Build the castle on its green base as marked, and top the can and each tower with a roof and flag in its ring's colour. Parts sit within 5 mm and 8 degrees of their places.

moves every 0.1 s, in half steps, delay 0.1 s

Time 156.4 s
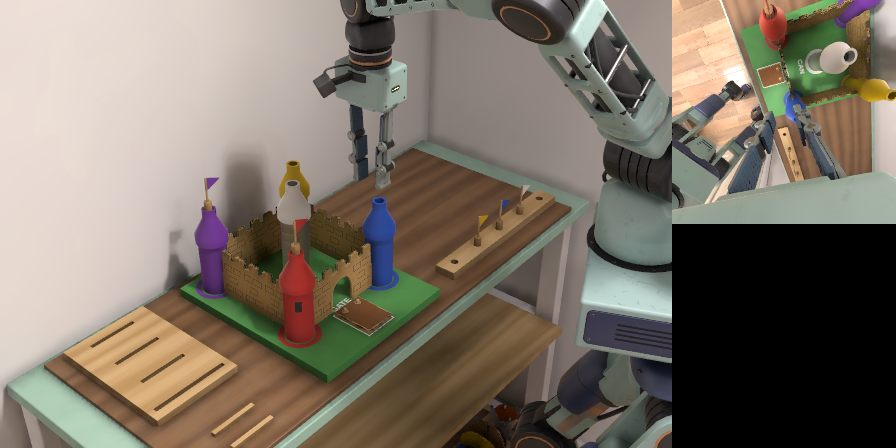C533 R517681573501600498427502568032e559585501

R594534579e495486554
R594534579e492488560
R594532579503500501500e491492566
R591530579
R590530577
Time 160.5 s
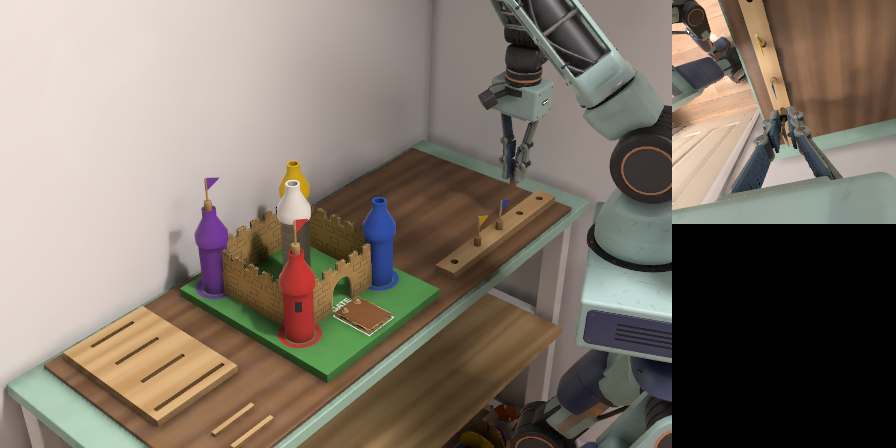C533 R582712630500600500426500567012e555590564

R404434453e493474406
R399442449e495482412
R394448448e496488418
R392454447e495494427
R392458447e493500432
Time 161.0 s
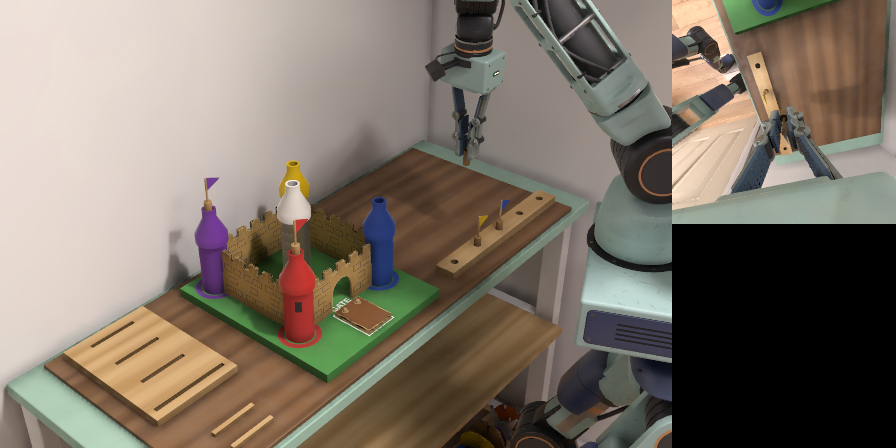C533 R559695619501600500426500567012e554583539

R392460447499498503500e493504440
R392460447
R392460447
R391460445
R392462447
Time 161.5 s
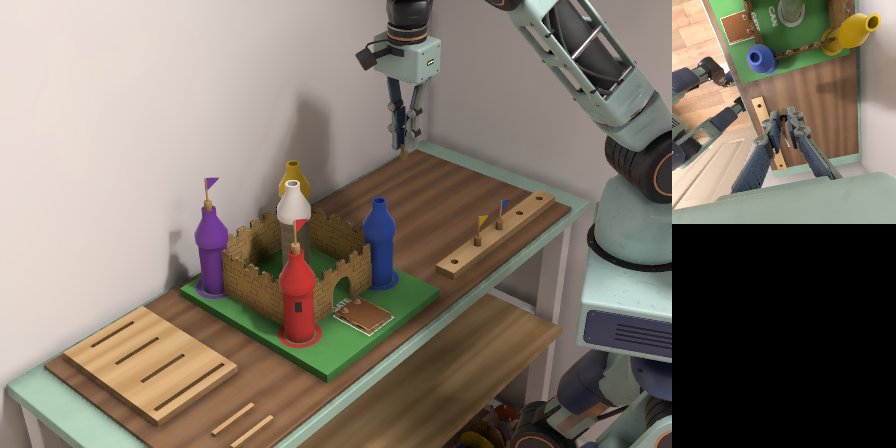C533 R527682602500600500425500566012e552584523

R392462447
R392464447
R391470445e473530484
R394478448e468534488
R411498456
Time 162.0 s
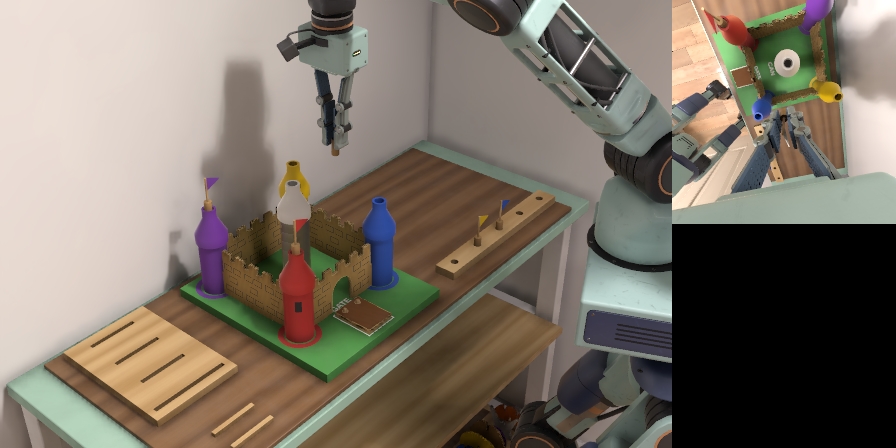C533 R497672587501600501425500567012e547590516

R432518466
R463534481
R486538493
R498526501
hold
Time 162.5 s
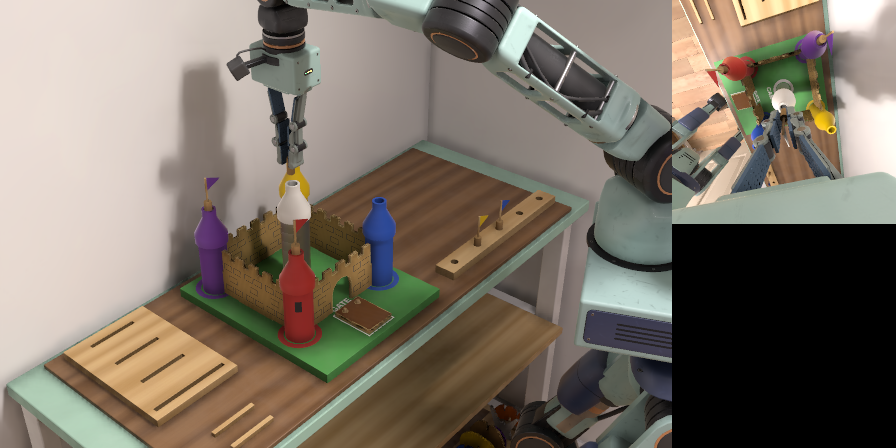C533 R482677580500600500425500566012e541597515

hold
hold
R502506499498502497500
R502514499497504495500
R500520500497502495500
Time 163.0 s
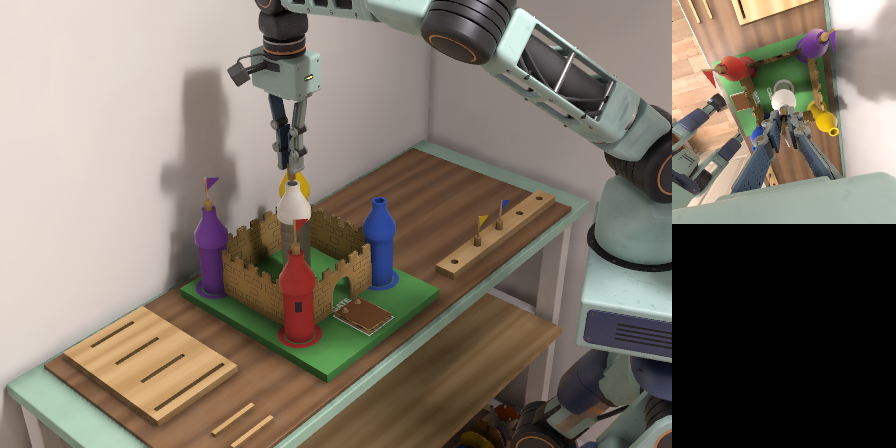C533 R482679580502600499426502567012e540598515

R500518500
R500518500
R500520500
R500514500
R500506500
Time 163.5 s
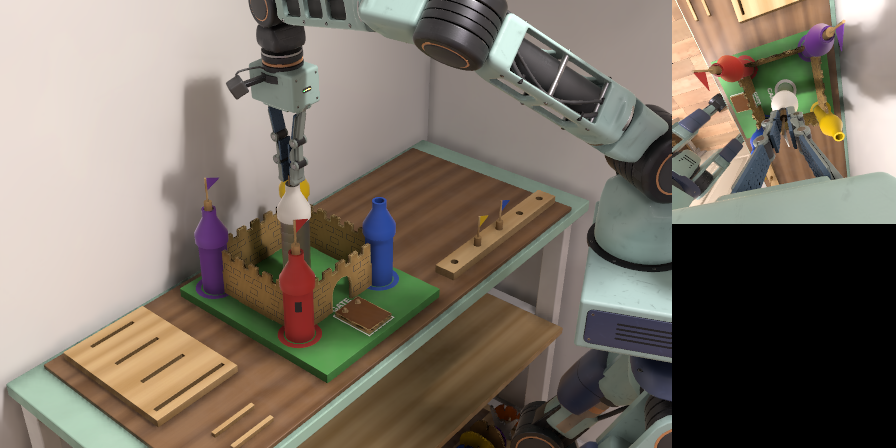C533 R482684580503600498426504567012e538600516

hold
hold
R500500500500500500511
hold
hold
hold
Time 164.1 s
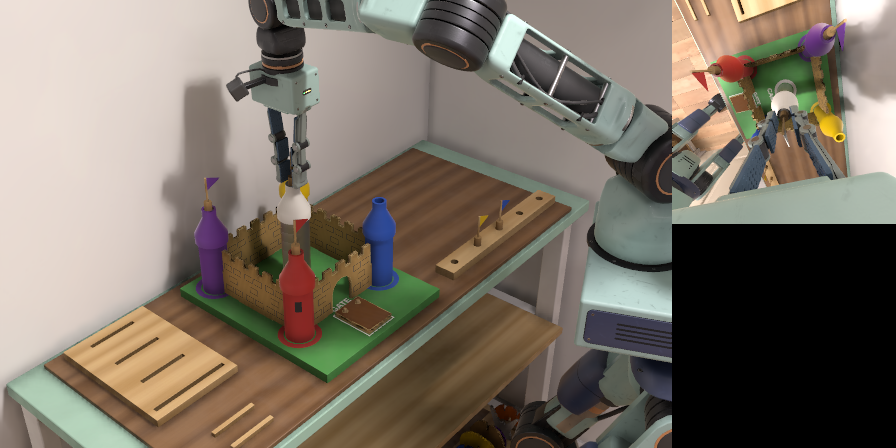C533 R482685580503600498426503567023e538600516

R500490500500500500509
R500468500
R503442501e512486499
R503422501
R515424504500500500500
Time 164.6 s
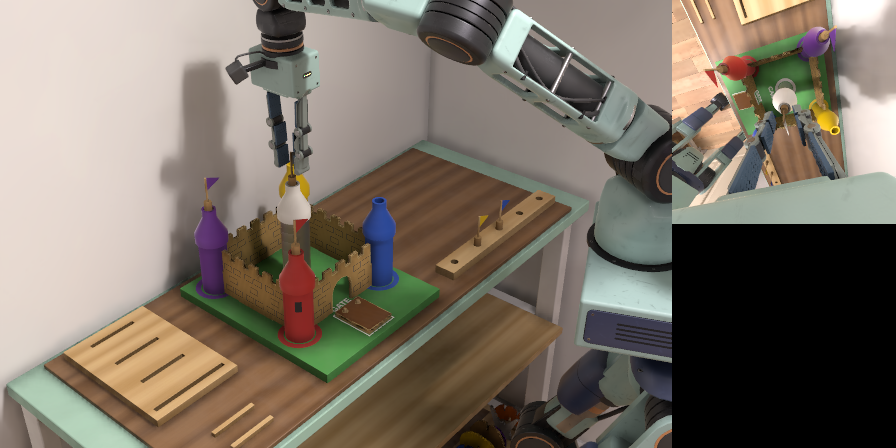C533 R483676580503600498426503568032e540599516

R540444514
R570472523500500500500
R596500532
R609522538e541464490
R612536538503500501500e536472493
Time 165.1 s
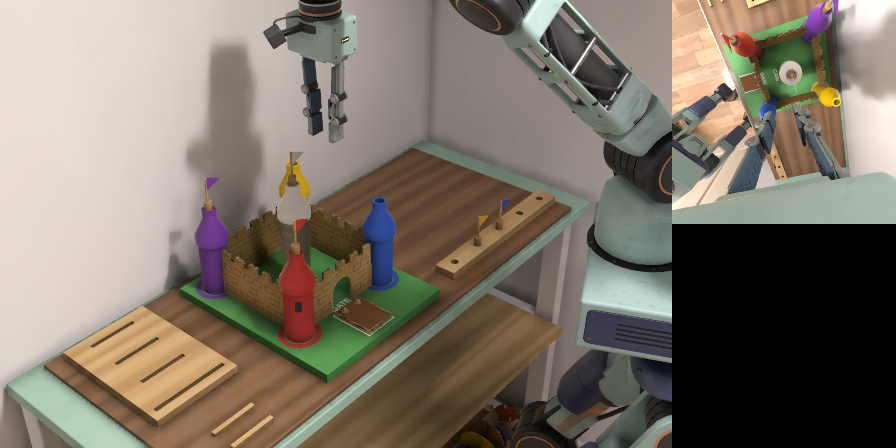C533 R500667586502600498426502568032e549589516

R611546537e531476499
R607554535
R604560537
R603564535
R599566533
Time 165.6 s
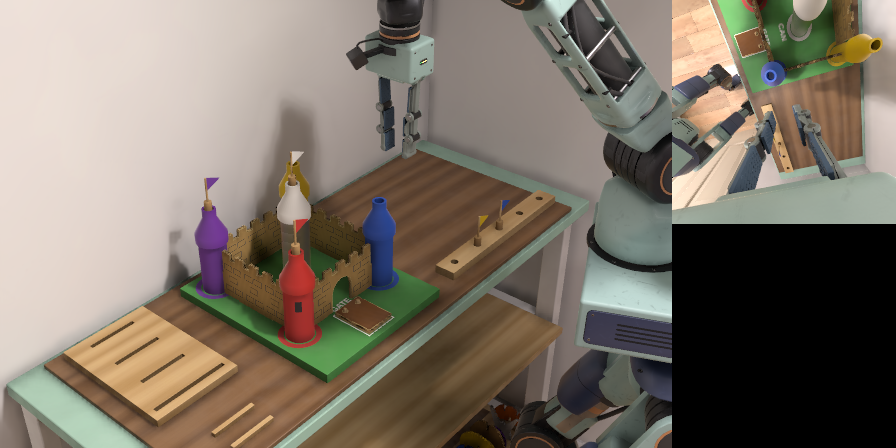C533 R529681596501600499426501567032e557582518

R599570533502500499500
R597574534503500501500e494500549
R594574533e490506557
R586578529e485512568
R576584524e482518574
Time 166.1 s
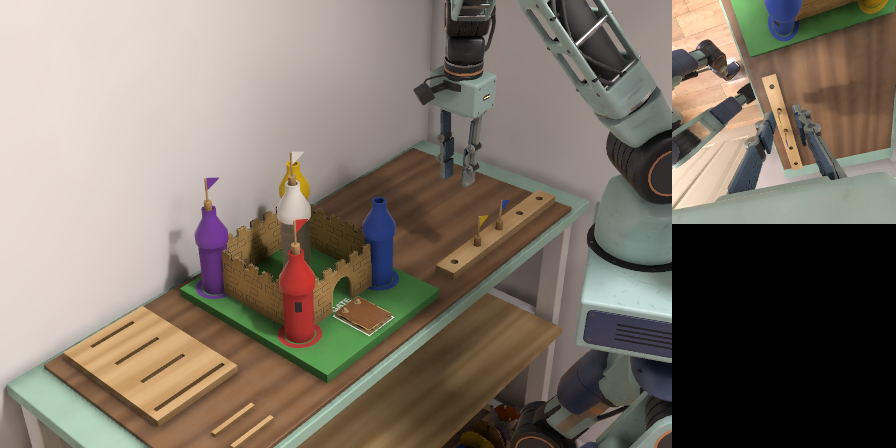C533 R553699604500600500426500567032e557581531

R552576516e482522567
R527560508e483522547
R508538502e488516525
R500516500e494508509
Re498502501
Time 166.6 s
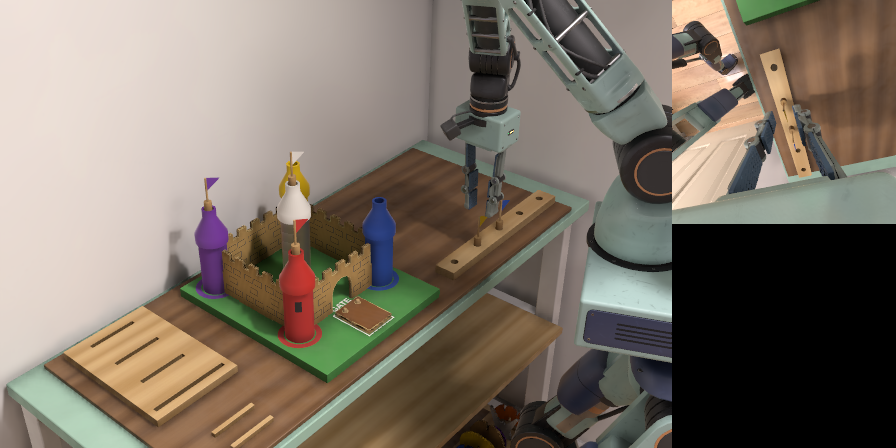C533 R565718608500600500426500567032e552586546

hold
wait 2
R498510497
R497522495498498501500
R498536497
R500548500
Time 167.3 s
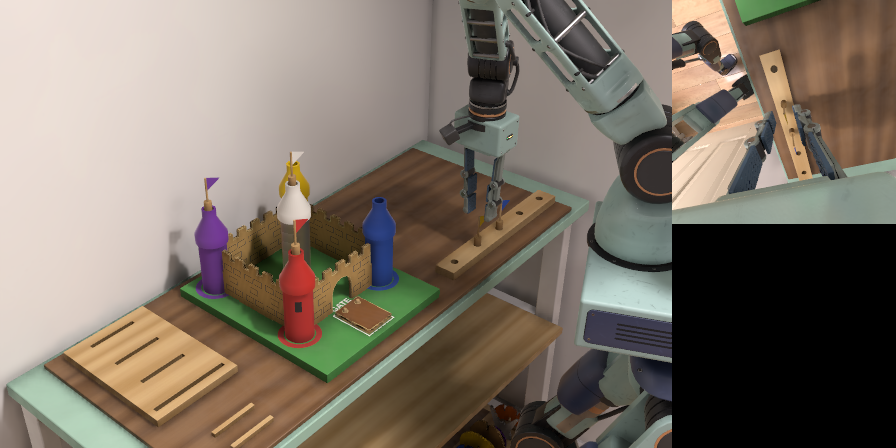C533 R564719607500600500426500567032e551587547

R500554500
R500550500
R502538499
R500522500500500500477
R500510500
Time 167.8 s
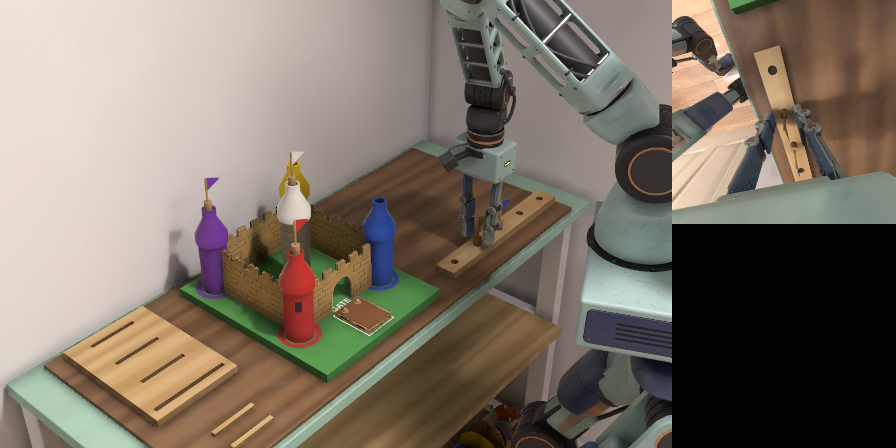C533 R564733607500600499425500567032e547593556

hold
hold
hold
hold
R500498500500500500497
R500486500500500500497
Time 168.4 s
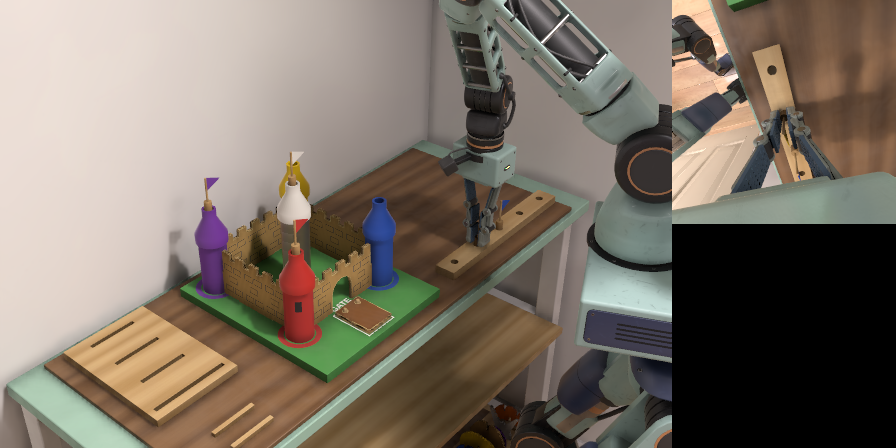C533 R564734607500600499426500567012e547594557

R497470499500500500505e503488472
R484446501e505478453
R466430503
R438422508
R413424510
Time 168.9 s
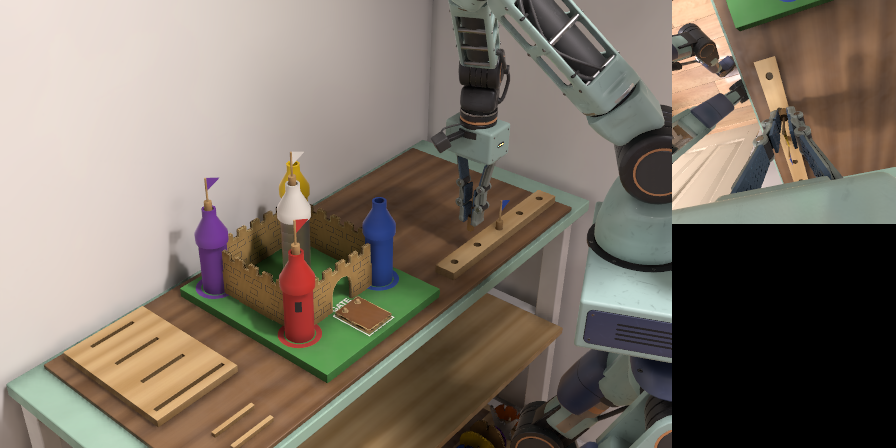C533 R559721607500600499426500567013e549589548

R397430511
R390434511e483510456
R387438510e481516467
R387442510501500502500e481518482
R386444513e480520492
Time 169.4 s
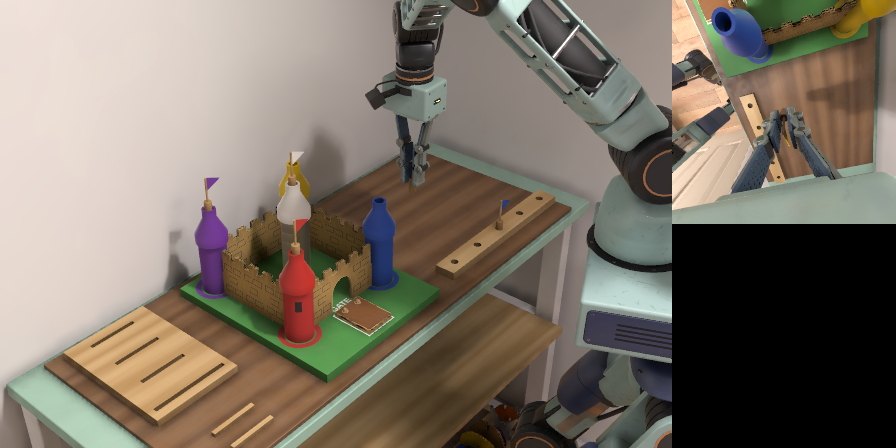C533 R531702610501600500426501567012e546590535

R385444511e477524501
R384444510e475528509
R382446511499500503500e474532519
R383452513e474538529
R389460514e473542539
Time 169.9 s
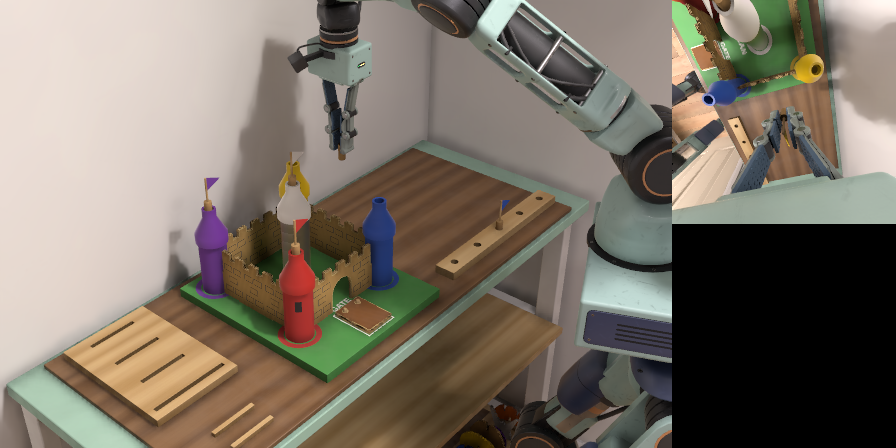C533 R500687613501600500426501567012e539597536

R406480510e475542538
R430506506e479538530
R460526505e485528517
R485536503e490518507
R497526502
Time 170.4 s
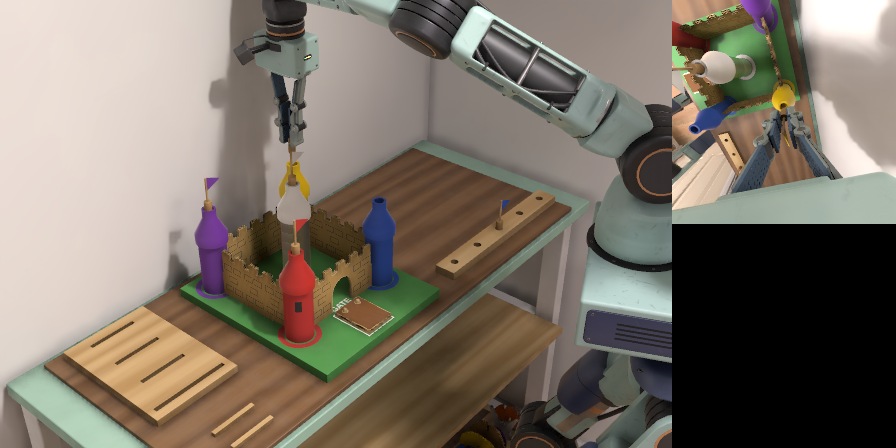C533 R481685615501600500426501567012e533608544

hold
hold
hold
R503506498499500498500
R503512498498500497500
R503516501
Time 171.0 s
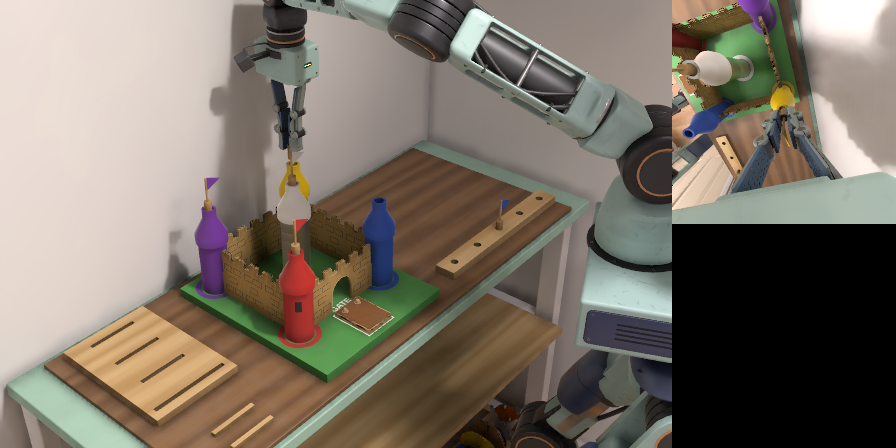C533 R481689615500600500426501567012e532609544

R502518499
R502522499
R500520500
R500514500
R500506500
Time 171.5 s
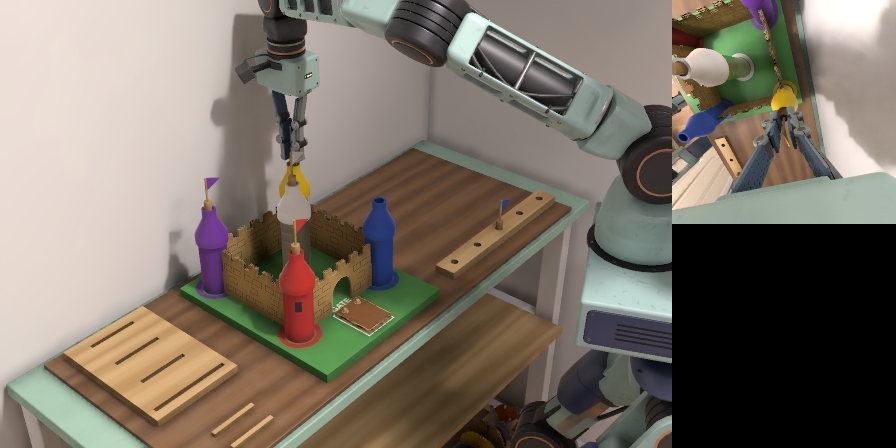C533 R481694615502600499426502567012e531611545

hold
hold
R500500500500500500511
hold
hold
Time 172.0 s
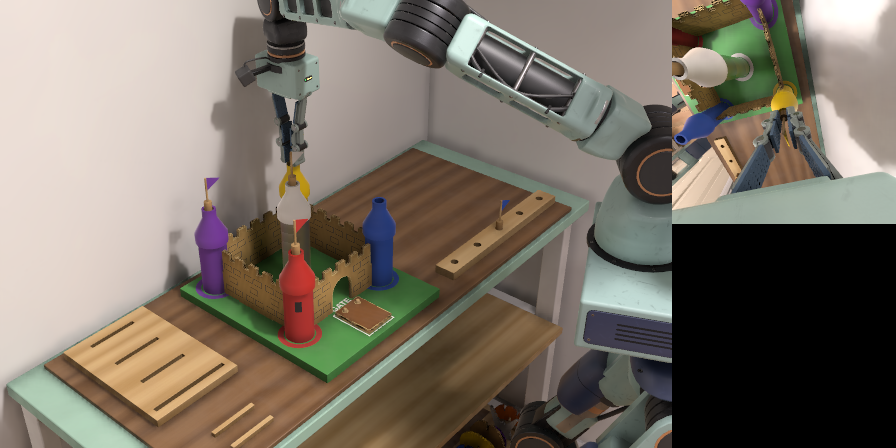C533 R481694615502600499426502567013e531611545

hold
R500488500500500500509
R500466500
R503440501
R503420501
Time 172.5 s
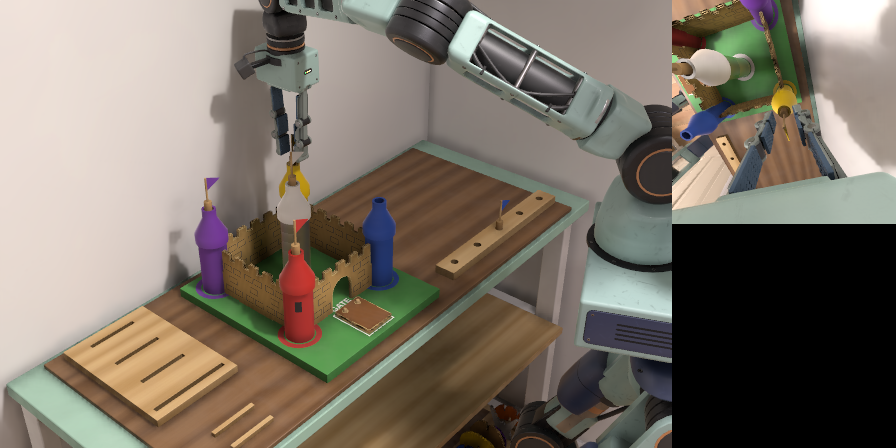C533 R481691615502600499426502567032e532610545

R517424501
R547446502e520464487
R580476505e524458472
R605502507e531450467
R621522508e536450471
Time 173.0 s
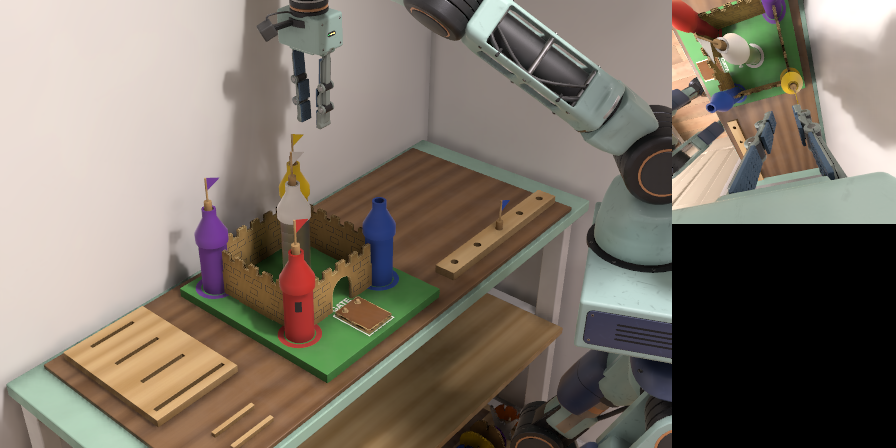C533 R494676616501600499426501567032e538600542

R625532508e536456478
R623538507e533464488
R620540507502498499500e531468496
R621544508e528472503
R621544508e527478511
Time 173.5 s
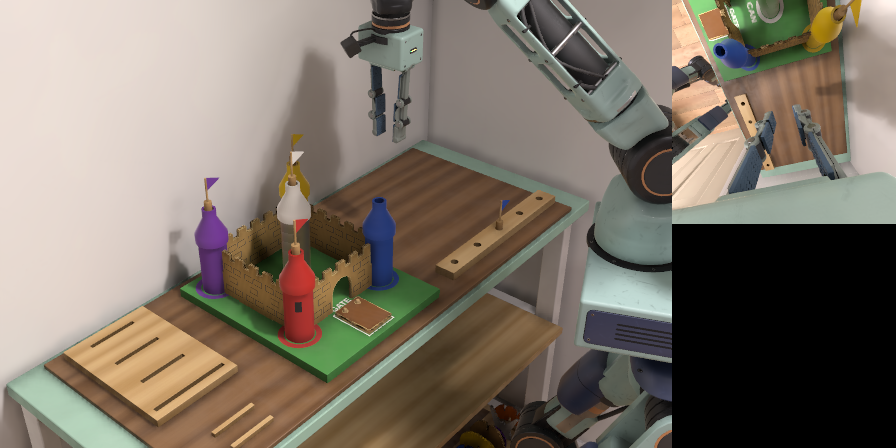C533 R527685618500600499425500566032e548588537

R618546508e525482519
R615548507e523486528
R618552508e520490537
R615556507502498499500e517494544
R605562507
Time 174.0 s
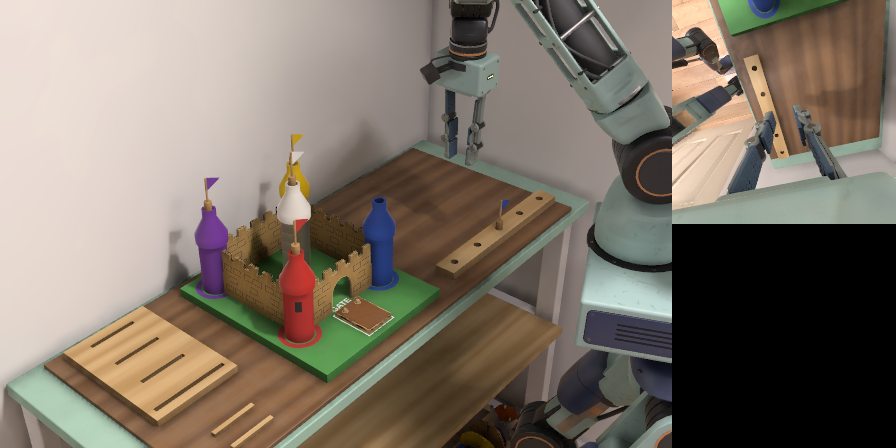C533 R560699620500600499425500566032e555583544

R593572506
R563572504
R532560501
R510538501
hold
